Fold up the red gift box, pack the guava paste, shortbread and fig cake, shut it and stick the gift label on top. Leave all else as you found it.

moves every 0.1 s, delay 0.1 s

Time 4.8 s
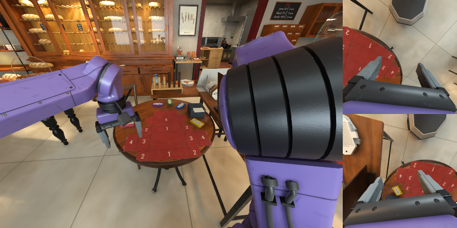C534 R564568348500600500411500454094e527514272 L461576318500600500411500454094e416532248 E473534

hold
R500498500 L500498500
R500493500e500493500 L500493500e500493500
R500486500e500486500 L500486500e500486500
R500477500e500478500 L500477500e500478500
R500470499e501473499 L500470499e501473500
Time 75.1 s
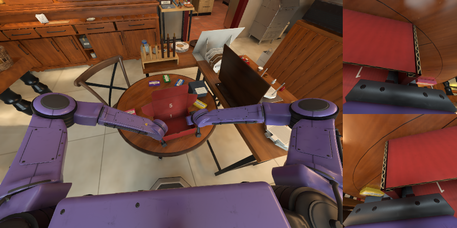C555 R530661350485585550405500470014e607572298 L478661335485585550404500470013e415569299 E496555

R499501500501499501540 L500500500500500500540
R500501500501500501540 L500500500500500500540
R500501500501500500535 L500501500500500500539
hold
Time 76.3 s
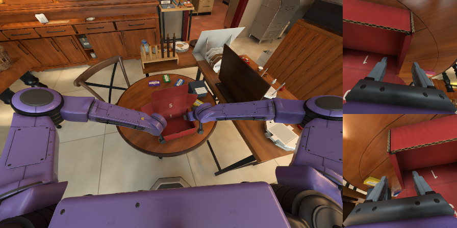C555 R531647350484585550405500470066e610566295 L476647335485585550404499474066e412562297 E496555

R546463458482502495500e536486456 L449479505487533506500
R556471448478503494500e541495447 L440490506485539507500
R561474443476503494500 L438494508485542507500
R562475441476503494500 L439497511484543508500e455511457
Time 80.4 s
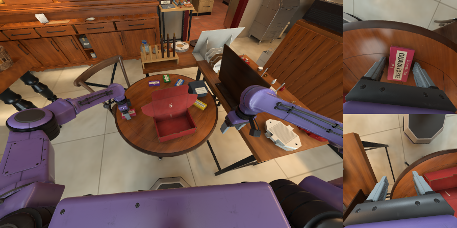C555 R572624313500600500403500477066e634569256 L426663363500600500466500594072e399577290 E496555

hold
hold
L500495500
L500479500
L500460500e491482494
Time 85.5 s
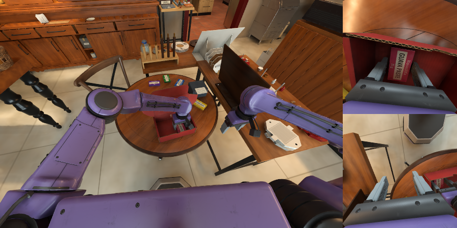C555 R572624313500600500403500477066e634569256 L516663337500600500405500470065e450568302 E496555

R498502507501499501500 L499493500
R494506527502493501500 L499473500
R488511549503488502500 L499452500e489471498
R484515566505483503500e479476550 L496438498e485463497
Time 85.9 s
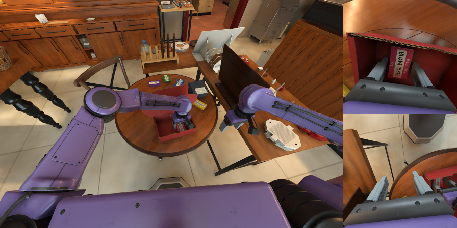C555 R571626319499600501404500472066e632565262 L515657338500600500405500470065e449564302 E496555

R481517574506481503500e474480554 L488437495e476461495
R480518577507481504500e471487554 L468449486e461461493
R480517578507480504500e468493553 L450462478500502500500e446463489
R480517578507480504500e465499551 L435474471e434467485
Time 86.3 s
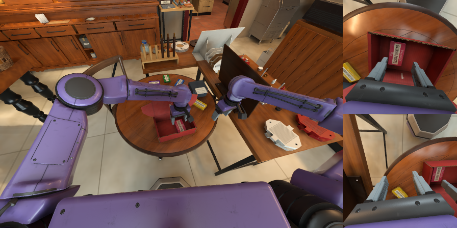C555 R565631342495600506411498454066e623560278 L508640334500600501405500470065e439551300 E496555

R480517578507480504500e463505549 L427479468499502500500e429471479
R480517578507480504500e460510547 L424482466499502501500e427475473
R480518578507481504500e457515545 L424482465499502501500e427480467
R480517578507481504500e453520543 L424483465499503501500e427484460
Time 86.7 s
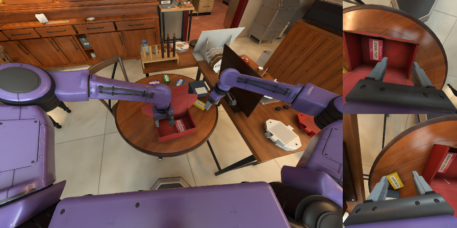C555 R559636365490599510423498436066e612561293 L486633325500600501404500472065e417543293 E496555

R482516571507482504500e453523538 L424483465e428490454
R486511550 L424483465499502500500e429497447
L424483464499502500500e431504440
L424483464499502501500e432512432
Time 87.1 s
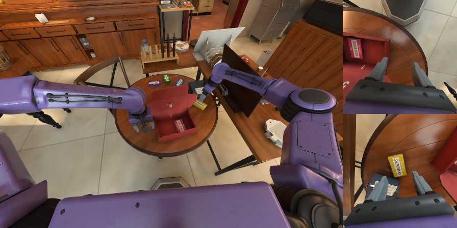C555 R555640383485598512434499425066e599567302 L463628314501600501403501475065e394540277 E496555

L432485467499503501500
L452490476
hold
hold
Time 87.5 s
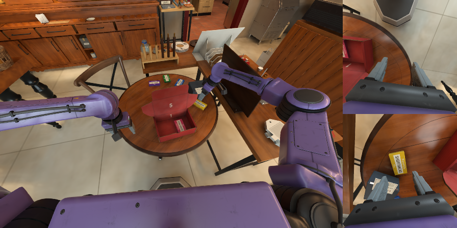C555 R554640384484598514434500425066e599567303 L446624307501600501403501477065e380545261 E496555

hold
L499500499
hold
hold
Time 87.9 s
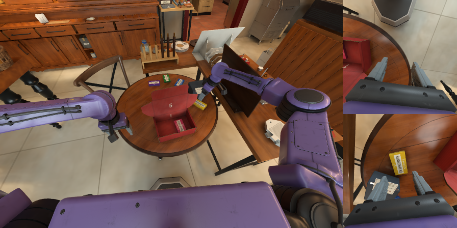C555 R554640384484598514434500425066e599567303 L445624306500600500403500477065e379545259 E496555

R500515500500499500508
R501530501
R501543501
R501545501
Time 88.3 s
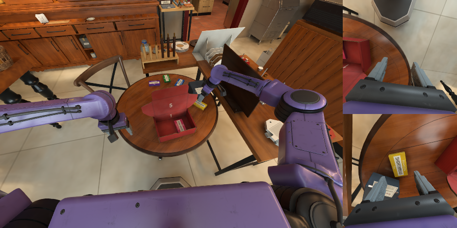C555 R554645384484598513435500424074e598569303 L445624306500600500403500477065e379545260 E496555

R500543501
R500539500
R500531500
R500522500e496514501
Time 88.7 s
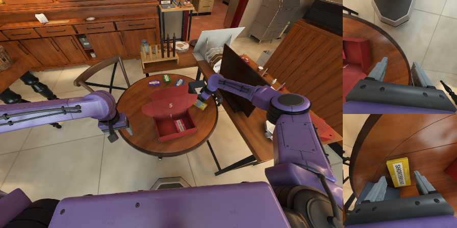C555 R554659384484598513435500424074e595576305 L445624306500600500403500477065e379545259 E496555

R500513500
R500506500
hold
hold
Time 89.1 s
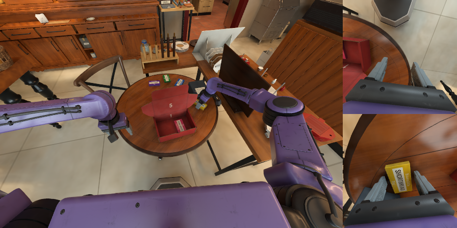C555 R554662384484598513435500424074e594578305 L445624306500600500403500477065e379545259 E496555

hold
R500500500500500500478
hold
hold
hold
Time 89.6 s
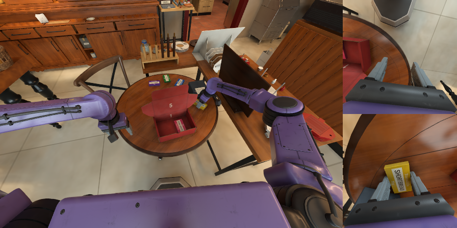C555 R554663384484598514435500424054e594578305 L445624306500600500403500477065e379545259 E496555

R500491499
R500476499
R500457500
R500440499500501500500
R503438488500502500500e522468487
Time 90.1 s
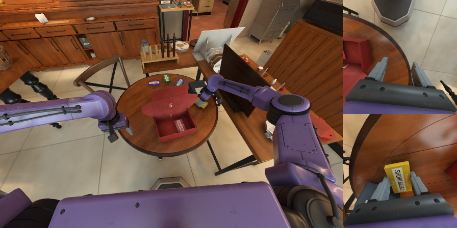C555 R554655384484598514435500424054e596575305 L445624306500600500403500477065e379545259 E496555

R508448470500505500500e535471477
R512465450500508500500e546476466
R513480434500511500500e551481457
R506490427499512500500e546487457
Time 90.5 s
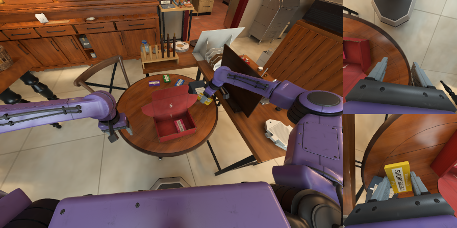C555 R557639373485598516430501429054e609564296 L445624306500600500403500477065e379545259 E496555

R494496428499513500500e536492463
R477499437499513500500
R460501447499513500500
R446502457499513500500
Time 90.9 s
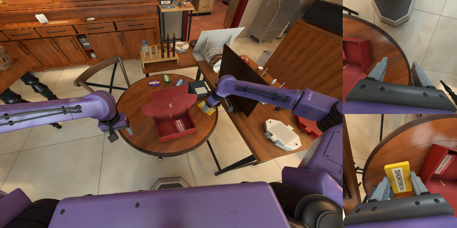C555 R553638353488598517421501439054e617562287 L445624306500600500403500477065e379545260 E496555

R435503465499513500500e474487524
R428503470500513500500e463487532
R424503473500513501500e453487536
R422503473500513501500e444486537
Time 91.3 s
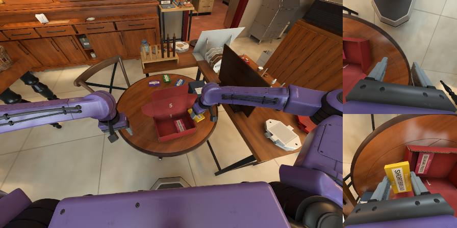C555 R532639343490598519413501451054e607557296 L445624306500600500403500477065e379545260 E496555

R422502474500513501500e437486535
R422502474500513500500e432486531
R422502475500514501500e427488526
R434502478500511501500e437493519
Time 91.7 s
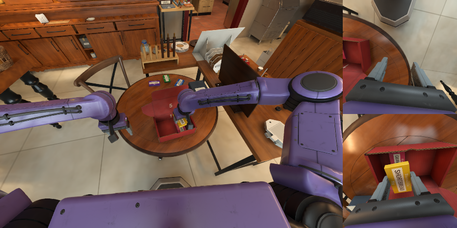C555 R511640336493598520408501462054e593554304 L445624306500600500403500477065e379545260 E496555

R456501486500508501500
R478500492
hold
hold
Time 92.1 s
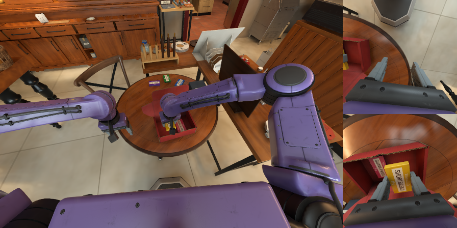C555 R498640331494598520405500470054e576552309 L445624306500600500403500477065e379545260 E496555

hold
hold
R500517500500499500500
R501535500e494520506
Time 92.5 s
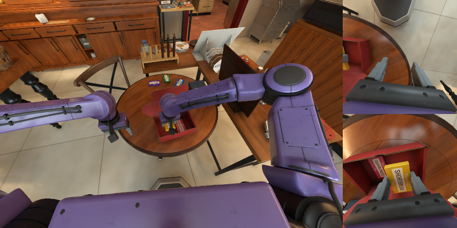C555 R497640331494598520405500470054e576552308 L445624306500600500403500477065e379545260 E496555

R502550499e492528508
R502554499e491532508
R501546499
R501536499
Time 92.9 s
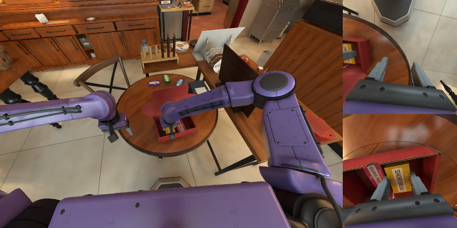C555 R498655331494598520405500470054e574559310 L445624306500600500403500477065e379545259 E496555

R500521499
hold
hold
R500501499
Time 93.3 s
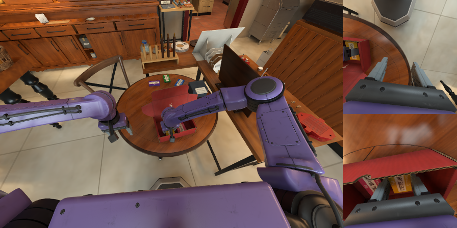C555 R498662331494598520405500470054e572564312 L445624306500600500403500477065e379545260 E496555

hold
hold
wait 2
R500500500500500500512
hold
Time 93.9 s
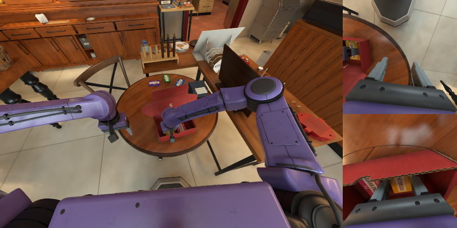C555 R498662331494598520405500470056e572564312 L445624306500600500403500477065e379545260 E496555

hold
hold
R500489500 L493499505500493500500
R500470500e508482496 L480498513500480500500
R501451500e511474494 L468497521500468500500
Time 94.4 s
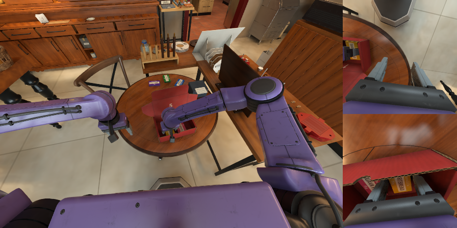C555 R498662331494598520405500470066e572564312 L445624306500600500403500476065e379545259 E496555

R502441499e515468491 L460496526500461500500
R512446493496501499500e521469489 L457496528500458500500
R528460483492503497500e529475487 L455496529500457500500
R545475474487505496500e539483484 L455495529500457500500
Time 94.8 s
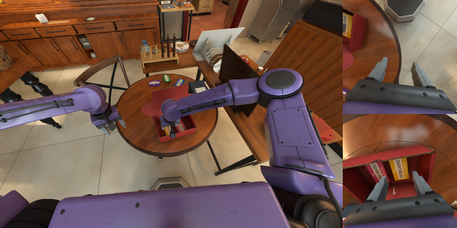C555 R499646331494598520405500470066e577555309 L434623313500600500418500443065e377546256 E496555

R557486466483506495500e547489481 L455495529500457501500
R553493468484506496500e543494482 L463496524500464501500
R536496477488504497500e528498488 L475497516501476501500
hold
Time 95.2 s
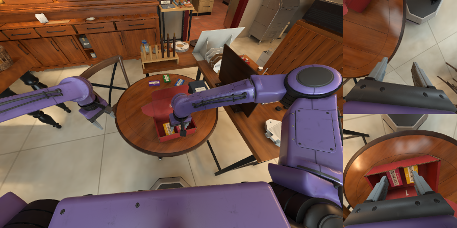C555 R513639322498600506403500475066e589550304 L420622322500600499451500413065e376547254 E496555

R507500495
hold
hold
hold
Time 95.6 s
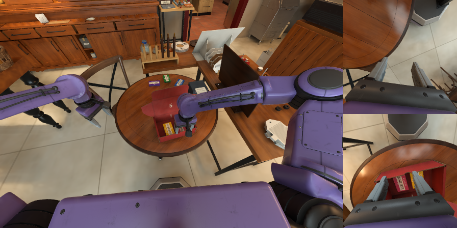C555 R518639319500600500403500477066e593550303 L417621324500600500460500408065e376547253 E496555

L501500500
hold
hold
L501500500
L501500500
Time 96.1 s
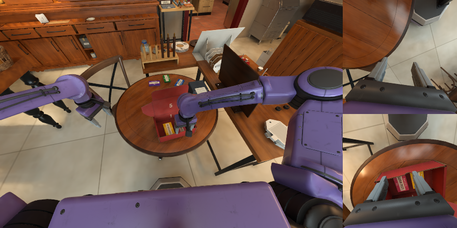C555 R518639319500600500403500477066e593550303 L417621324500600500460500408065e376546253 E496555

hold
hold
hold
B503500496
B511500485
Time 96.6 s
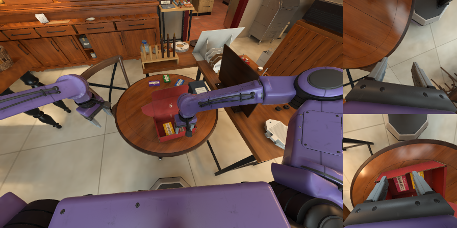C555 R518639319500600500403500477066e593550303 L417622324500600500460500408065e376546254 E496555

B523499469
L501501504499500500500 B536498452
R502502504 L502502506 B546498440
B552497433
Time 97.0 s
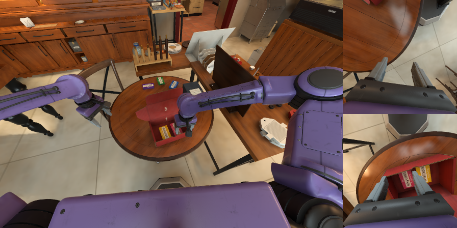C555 R518639320500600500403500477066e595550304 L418621324500600501460501408065e377546260 E496555

R502501501 L502501502 B554496428
B554496427
B551497434
B545497443
